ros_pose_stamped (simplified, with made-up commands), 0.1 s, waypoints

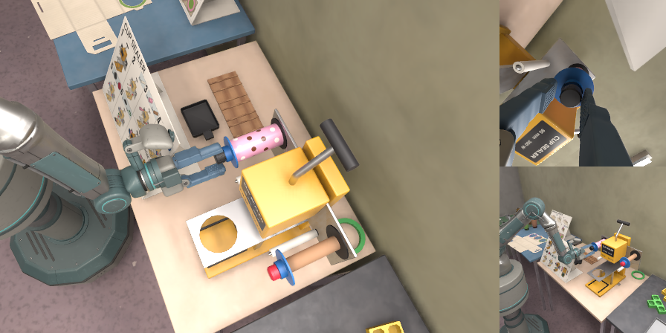R 562 -417 1049, 98 -20 0, 10 49 87, 43. Base. Camera 394 -692 1763, 27 26 -93, 80 -59 7
pose: {position: {x: 0.5621, y: -0.4168, z: 1.0491}, orientation: {x: 0.413, y: 0.574, z: 0.290, w: 0.644}}
gripper: {position: 0.0435}
base: {forward: 0.0000, left: 0.0000, turn_left: 0.000}

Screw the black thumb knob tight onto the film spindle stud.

pose: {position: {x: 0.5623, y: -0.4092, z: 1.0432}, orientation: {x: 0.250, y: 0.664, z: 0.110, w: 0.696}}
base: {forward: -0.0006, left: 0.0008, turn_left: 0.000}
